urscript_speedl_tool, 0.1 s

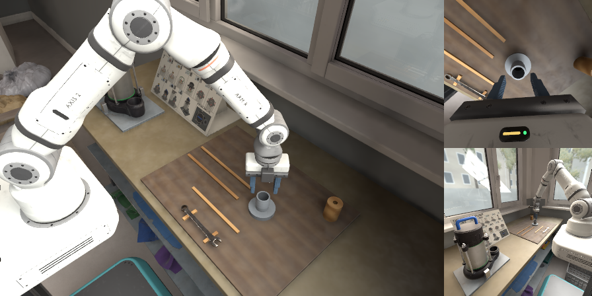R 115 697 578, 1 100 0, 100 -1 -6, 53. Base. Camera 809, 0 68 73, 100 1 0

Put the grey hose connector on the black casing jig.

speedl(in_tool([0.004, 0.004, 0.081, 0.00, 0.00, 0.00]), a=5)
rq_move(132)
set_base([0.000, 0.000, 0.00])
